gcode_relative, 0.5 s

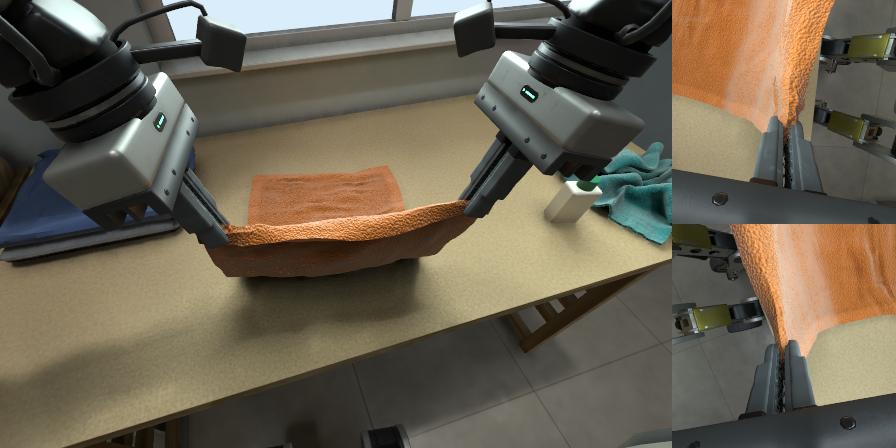R 311 -181 216, -5 26 -96, 100 0 -5, 4. L 310 76 216, -5 -25 -97, -100 0 5, 4. Base. Head -8 50. Camera 116 -11 439, 64 -9 -77, -14 -99 0

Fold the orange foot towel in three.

T1 G91 G1 X-2.0 Y0.3 Z29.6 A0.0 B0.0 C0.0 S0.0
T2 G91 G1 X-2.1 Y0.2 Z29.7 A0.0 B0.0 C0.0 S0.0
